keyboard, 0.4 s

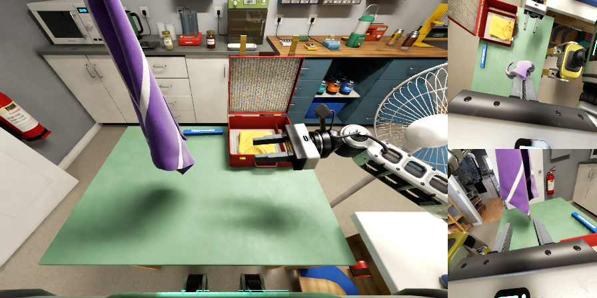R 88 284 250, -98 17 4, 4 -1 100, 44. L -169 -15 269, 42 91 0, 0 0 -100, 3. Base. Head 0 49. Camera 526, 0 75 66, 100 0 0

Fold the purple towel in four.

L> x2
